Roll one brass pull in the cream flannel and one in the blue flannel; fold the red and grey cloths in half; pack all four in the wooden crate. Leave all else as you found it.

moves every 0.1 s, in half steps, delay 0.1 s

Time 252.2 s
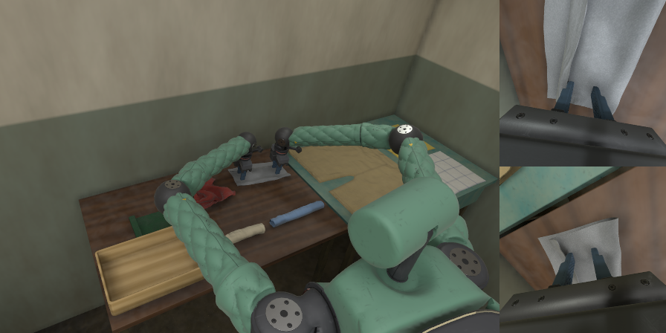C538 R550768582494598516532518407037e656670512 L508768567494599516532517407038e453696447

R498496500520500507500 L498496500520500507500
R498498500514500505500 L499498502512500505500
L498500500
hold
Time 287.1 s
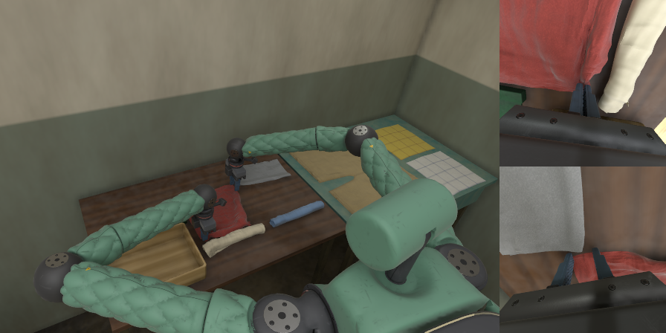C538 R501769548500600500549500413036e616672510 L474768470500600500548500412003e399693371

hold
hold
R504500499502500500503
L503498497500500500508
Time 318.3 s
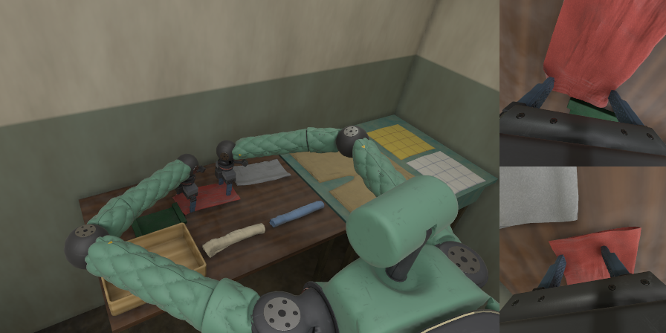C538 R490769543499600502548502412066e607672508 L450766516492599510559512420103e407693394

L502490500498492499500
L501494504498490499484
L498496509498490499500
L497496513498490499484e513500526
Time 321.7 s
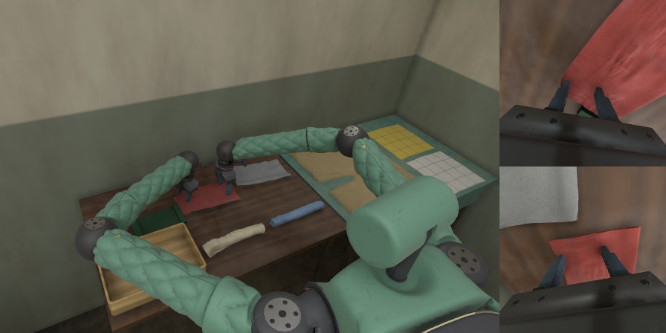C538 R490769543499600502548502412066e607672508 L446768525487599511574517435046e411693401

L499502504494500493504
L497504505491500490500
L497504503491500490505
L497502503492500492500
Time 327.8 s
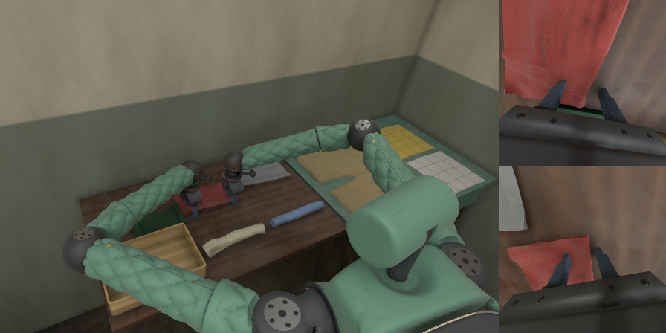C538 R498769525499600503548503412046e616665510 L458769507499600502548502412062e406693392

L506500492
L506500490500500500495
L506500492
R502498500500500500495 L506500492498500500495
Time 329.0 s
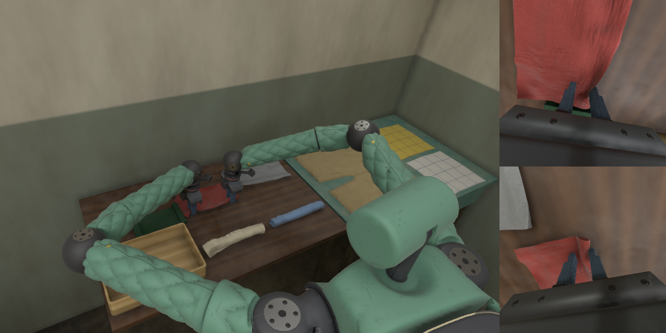C538 R497769527499600503548503412024e615666510 L458769507498600502548503412026e406694392

R499498506 L499500504
R501500506500500500495 L499500504500500500495
R501500504 L499500504
R500500502500500500495 L499500502500500500495
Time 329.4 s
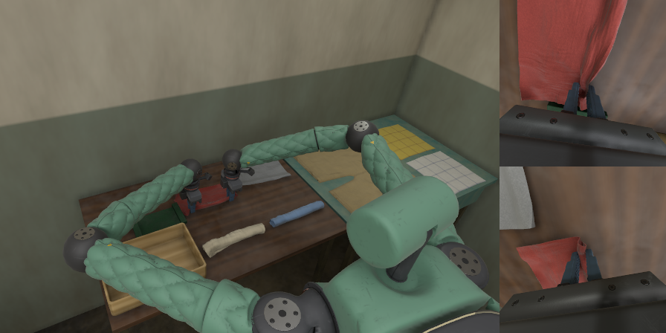C538 R497769528499600502548503413014e615667510 L457769508499600502548502412016e407694393

R499500504 L499500502
R499500506500500500494 L499500504500500500494
R499500506500500500494 L499500504500500500494
R501500504500500500495 L499500504
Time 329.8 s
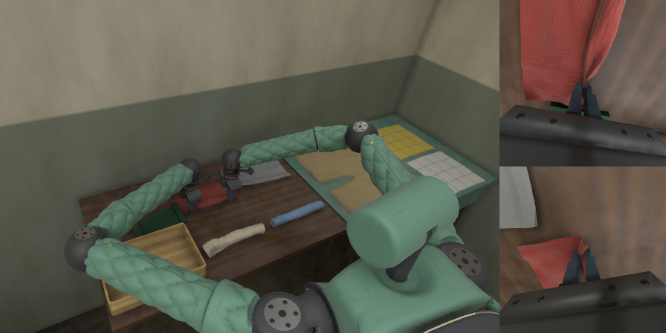C538 R496769529499600502548503413010e614667509 L456769509499600502548502412006e407694393

R500500502500500500495
R502500501500500500495 L500500502
hold
hold
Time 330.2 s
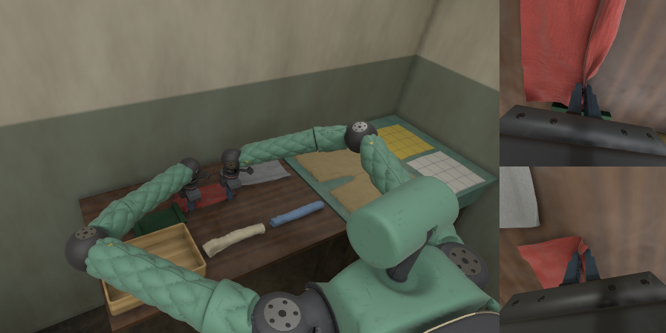C538 R496769530499600502548502412010e614667509 L456769510499600502548502412006e407694393

hold
R504488499 L502490500
R504476499 L504478499
R504468499 L504468499500500502490e505488513
R505464497 L505462497
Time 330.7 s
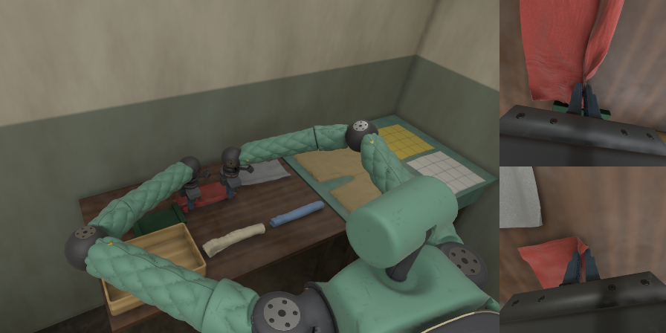C538 R496766530499600502548502412010e615665509 L456766510499600502548502412006e407692394

R505460497 L505460497
R504458499 L505458497
R503456497 L503456497498500499500
R503454497 L503454497
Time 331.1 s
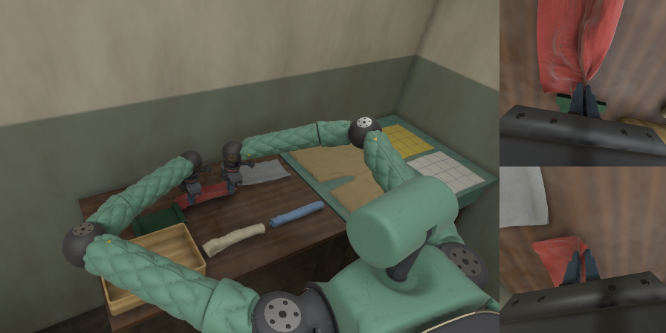C538 R496759530499600502548502412010e616662509 L457759510498600502548502412003e407690393

R503450497 L503450497
R503448495500500498500 L505446495
R501444496e485502499 L503442495e504480509
R501444496498500499500e488488495 L503446495498500499500
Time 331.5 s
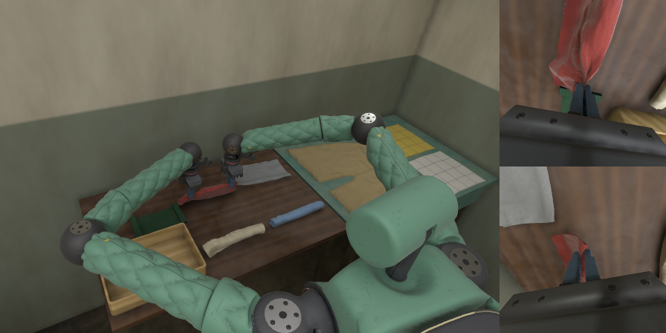C538 R496749529499600502548502412010e618657509 L457749509499600501548501412003e406687393

R503448497e488480493 L503448495
R501450496e486484493 L502450493
R496454491 L498452490
R491454490 L493454487
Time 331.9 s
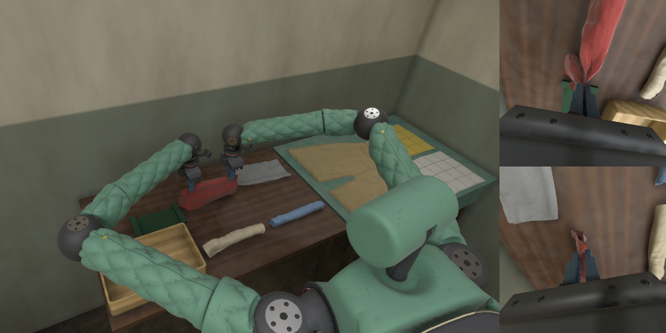C538 R496739529500600501548501412010e618652507 L457740508500600500548500412003e406682392

R484454483 L486456483
R476458479 L478456477
R471462472 L471460472
R466464469 L466462469
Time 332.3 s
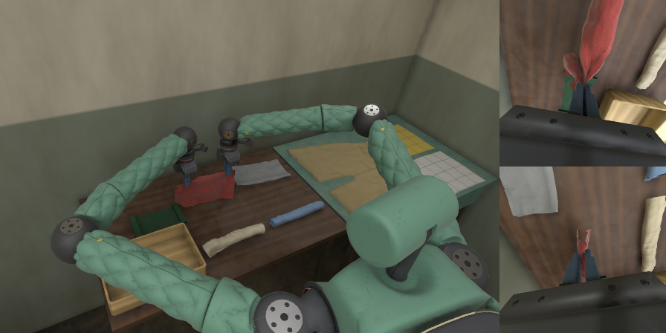C538 R492731525500600501548501412010e616648506 L453731504500600500548500412003e405679388

R461468468 L463468466e492492475
R459474467e447504486 L462474464e490492469
R458482463e441504486 L457480461
R450482457e436500483 L450482457
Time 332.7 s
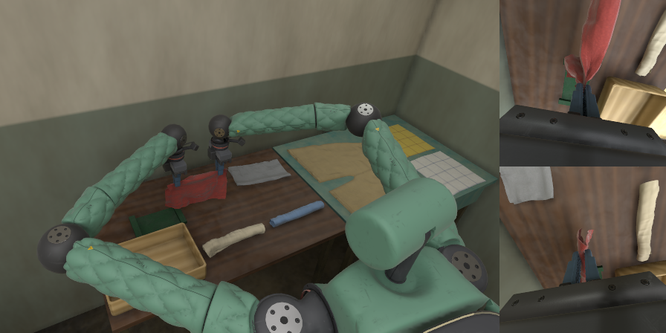C538 R483726519500600501548501412010e609646503 L445726498500600500548500412003e402677380

R440492449 L440490447
R430488443 L430488443
R427490438 L427488440
R425490436 L425488436
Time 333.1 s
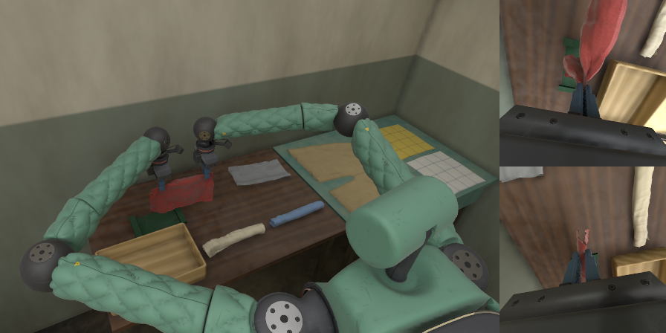C538 R470724508500600501548501412010e597644499 L431724487500600500548500412003e398677367

R428490433 L427488436e489506439
R433490436 L431490437e492504440
R440494441 L440492441e493504448
R452498446 L452494446e497506455
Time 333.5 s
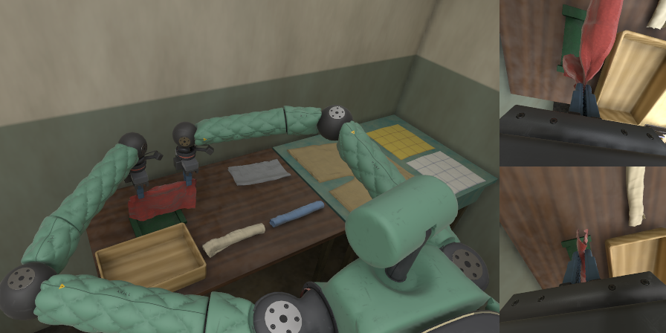C538 R455723496500600501548501412010e582644493 L416723474500600500548500412003e395677352

R459494452e440516467 L459494452
R466498453 L466496455
R469490458 L469492458
R473500457 L471498456
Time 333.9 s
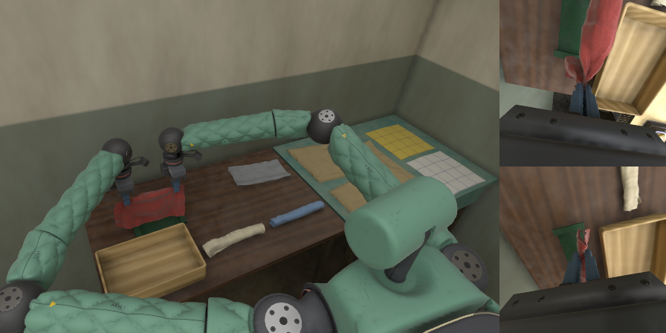C538 R446722486500600501548501412010e573645487 L407722465500600500548500412003e394678340

R473498459 L473496459
R475496459 L475496459
R480496460 L480496462
R482498461 L482496461
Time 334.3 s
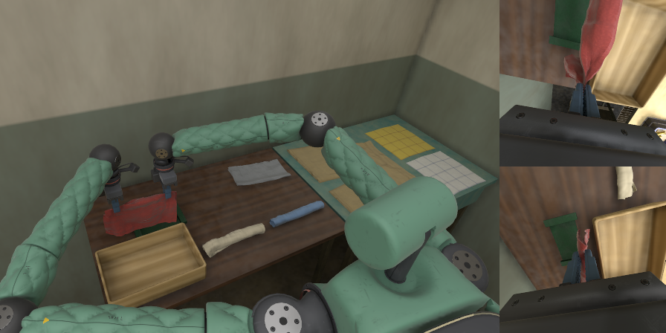C538 R440722477500600501548501412010e567645483 L401722456500600500548500412003e394679332

R487498464 L487494464
R489496466 L489496464
R496496468 L494496468
R499496471 L497496470
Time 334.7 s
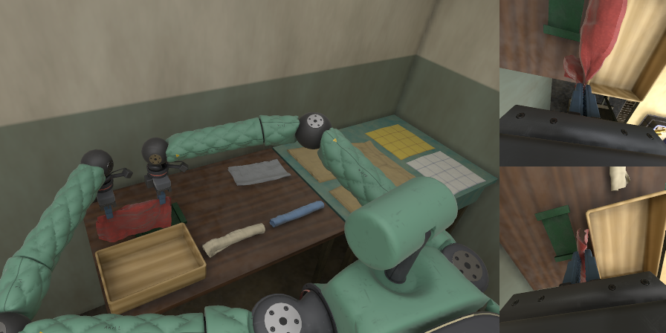C538 R436722470500600501548501412010e563645480 L398722449500600500548500412003e395680324

R502496481 L502494483
hold
hold
hold
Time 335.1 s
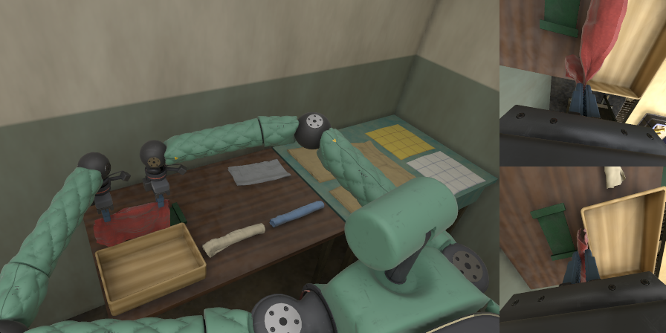C538 R436722467500600501548501412010e562645479 L397722446500600500548500412003e395680321

hold
hold
hold
hold
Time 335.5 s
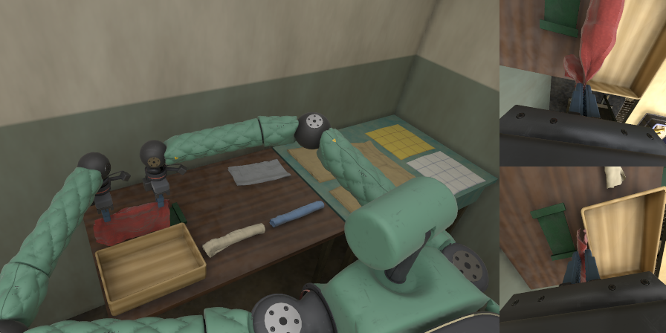C538 R436722467500600501548501412010e562645479 L397722446500600500548500412003e395680321

R504498499
hold
hold
hold
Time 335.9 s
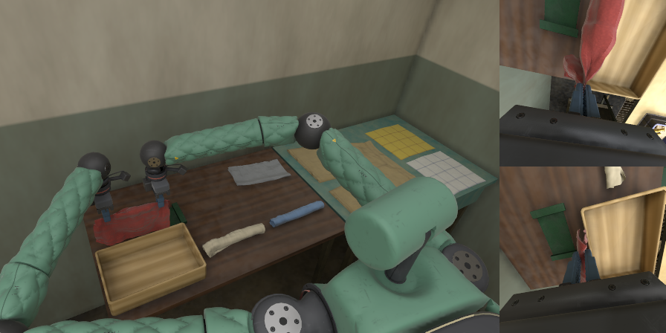C538 R436723467500600501548501412010e562645479 L397722446500600500548500412003e395680321

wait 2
R499504511 L498504509
R495512522 L495512520
R495520522 L496520524
R498522515 L498522517
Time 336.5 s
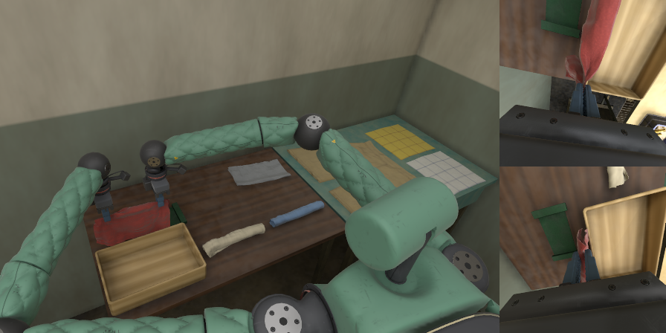C538 R436724469500600501548501412010e561646479 L397723448500600500548500412003e395680322

R501524506 L502524508
R504524501 L504524499
R506528499 L505526497
R507530496 L505530497
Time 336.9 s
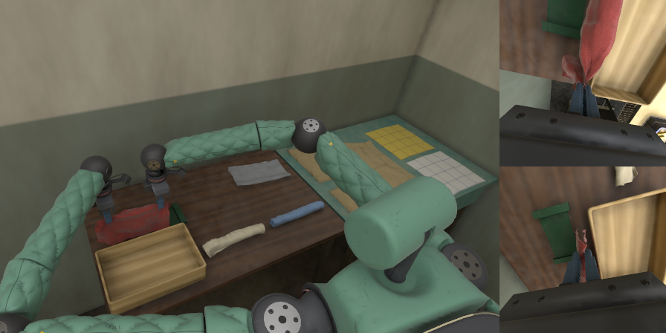C538 R435730472500600501548501412010e561650480 L396729451500600500548500412003e395681324

R510532489 L510532491
R514530482 L514528480
R520526470 L519524469
R522522464e491512496 L522522464
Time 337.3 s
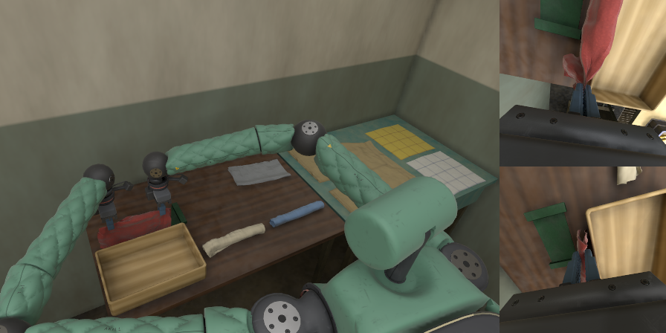C538 R436737470500600501548501412010e561653481 L397736449499600500548500412003e395683322

R522518464 L522520464
R521518468 L521518466
R521520470 L519518469
R520518470 L520518470
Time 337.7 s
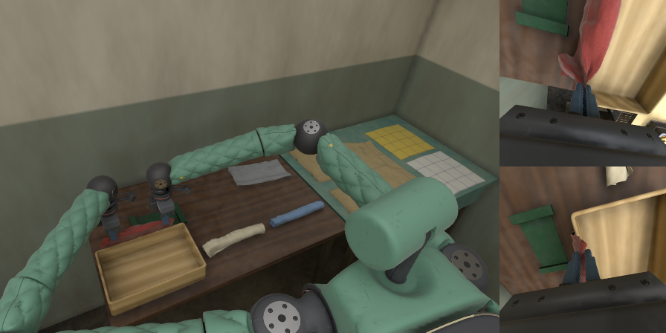C538 R440742463500600501548501412010e562652482 L401741442499600500548500412003e396684315

R519516469 L519516469
R519516469 L519516467
R521518466 L521516466
R522520464 L522520466
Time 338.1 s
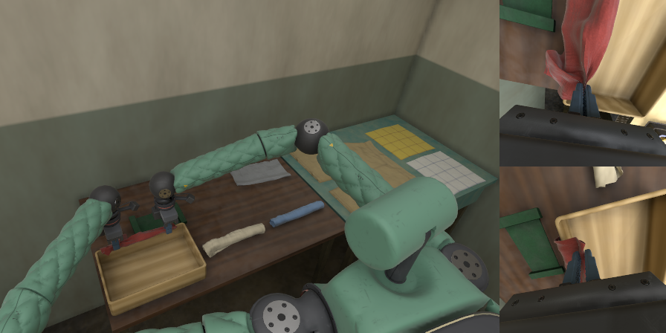C538 R444746457500600501548501412010e563652482 L404745435499600500548500412003e397685309

R520520464 L520520464
R521522466 L520522464
R522522466 L521522466
R522524466 L521522466
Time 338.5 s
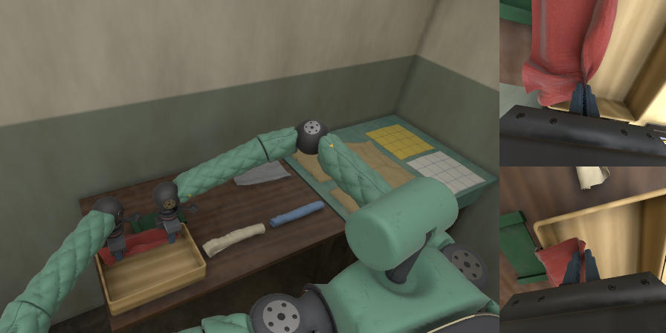C538 R447751450500600501548501412010e563653483 L408750428500600500548500412003e398685303

R519522469 L521520468
R518522471 L520520470
R518520471 L518520473
R516520473 L516520473
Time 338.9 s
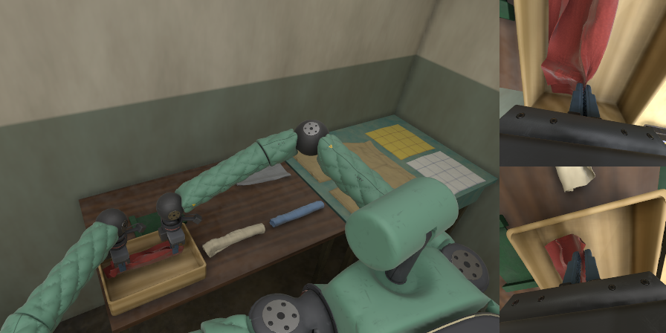C538 R451756443500600501548501412010e563654483 L412755422500600500548500412003e400685297

R517518475e486514493 L514518474
R515516478e488510493 L515514476
R514514480 L514512480
R512512483 L512512483
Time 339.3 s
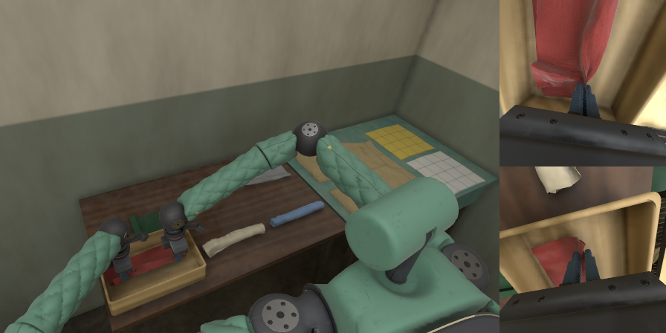C538 R454761438500600501548501412010e562654482 L415760417500600500548500412003e401685293

R512510483 L510512483
R510510483 L510510483
R511510485 L511508485
R509508485 L509506487
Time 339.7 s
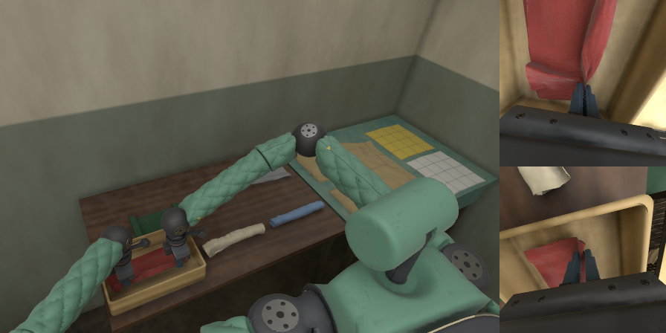C538 R456764435500600501548501412010e561654482 L416763413500600500548500412003e402685290

R507506488 L507506488
R506504490 L508504490
R504502493 L506502492
hold
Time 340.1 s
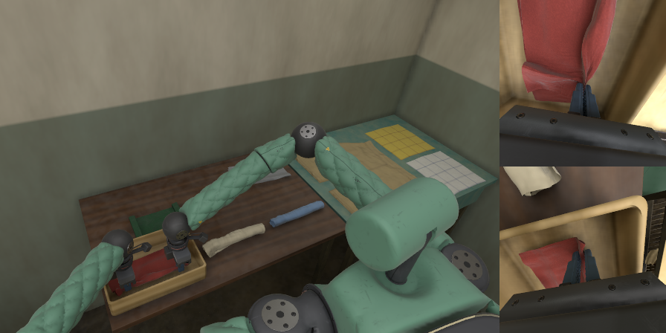C538 R457766433500600501548501412010e560655482 L418765411500600500548500412003e403685288

hold
L502496500
R504496499500500500510 L502496500500500500510
R505496497 L505496495500500500509
R506496492500500500514 L506496492500500500515
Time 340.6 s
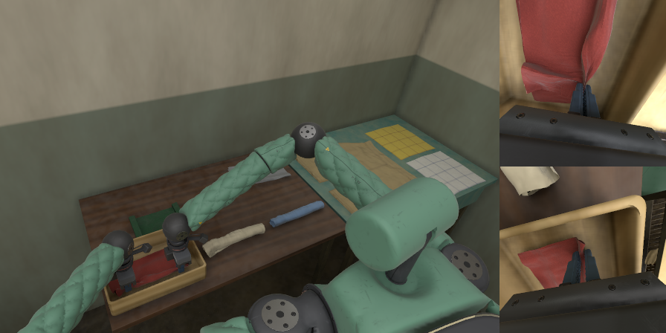C538 R457766432500600501548501412010e560655481 L418765411500600500548500412009e403685288

R506496490 L506496492
R506496492 L506496492500500500514
R505498495
R505496497500500500504 L503496495
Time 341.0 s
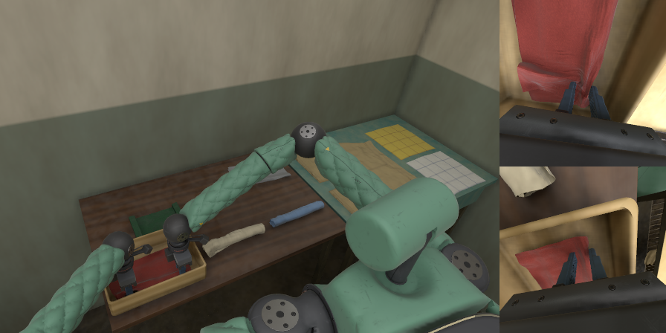C538 R458766431500600501548501412024e560655481 L419765410500600500548500412026e403684287

L503494497
R503492497 L503492497
R501484498 L502484500e497506505
R500474500 L500474502e497506505
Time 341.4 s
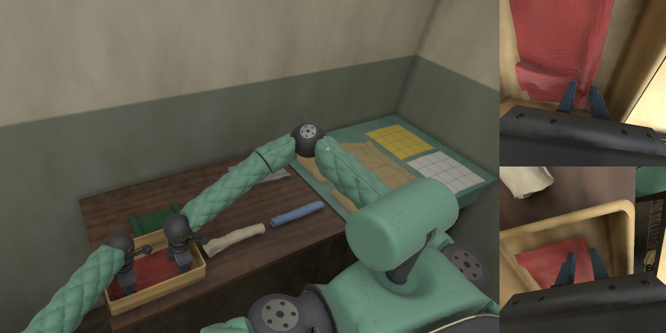C538 R458765431500600501548500412028e560655481 L419765409500600500548500412026e404684286

R501466504 L501464504e498504507
R499460506 L499460506e496500509
R498464509 L498462509e495500514
R497466511 L497466511e494502516
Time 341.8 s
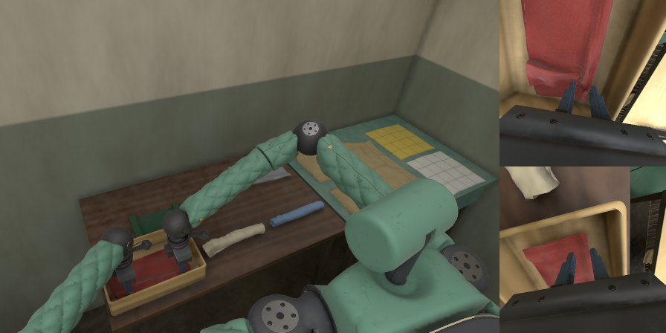C538 R458760431500600501548501412028e562652481 L419759410500600500548500412026e404685286

R493470514 L493472514
R492472518 L492474518
R491474521 L491472521
R491476521 L491474521
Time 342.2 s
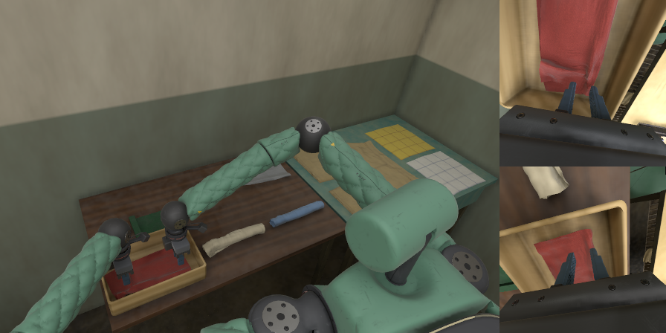C538 R456754434500600501548500412028e563650482 L417753413500600500548500412026e403685288

R495484512 L495484514
R499492504500500502500 L499492506
R502496500
hold
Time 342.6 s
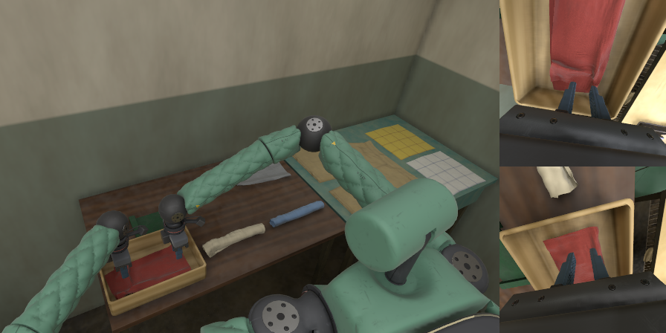C538 R454751437500600500548500412028e564649482 L415750416500600500548500412026e402685291

R502494500 L502496500500498502500
R503480505 L500494502500490502500
R507464513500500500503 L501492506500480500500
R511458520 L502492508500472500500
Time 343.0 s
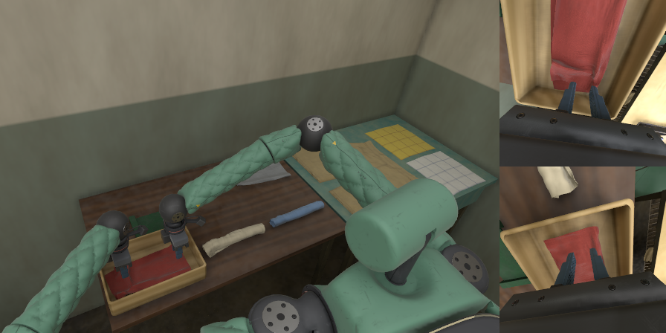C538 R454750438500600501548501412028e565649482 L415750416499600500550500414026e402685291

R515466527 L502494510500470500500
R524476537500502500500e517494512 L502496510500468500500
R529484544 L502496510500466500497
R541486558500502500500 L503496512500464500500
